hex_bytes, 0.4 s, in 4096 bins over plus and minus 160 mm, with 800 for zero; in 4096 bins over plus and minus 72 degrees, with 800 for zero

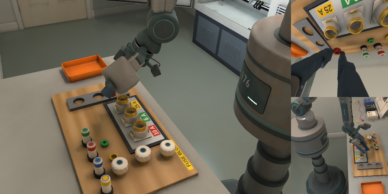R -104 463 644, -59 81 -1, -14 -12 -98, 20. Camera 566, 0 60 80, 100 0 0

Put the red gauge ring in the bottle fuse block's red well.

AE7AEB65D77482073DD3C
